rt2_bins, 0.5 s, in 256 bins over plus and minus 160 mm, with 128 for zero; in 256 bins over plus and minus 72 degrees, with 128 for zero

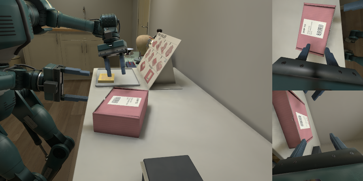R 422 -113 954, 96 23 -13, 13 0 99, 80. L 483 53 955, 24 -34 -91, -97 1 -26, 50. Base. Camera 667 -641 1179, -13 91 -39, 99 16 3

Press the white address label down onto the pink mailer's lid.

0 128 128 128 128 128 128 70 121 168 147 128 128 128 92 128 128 128
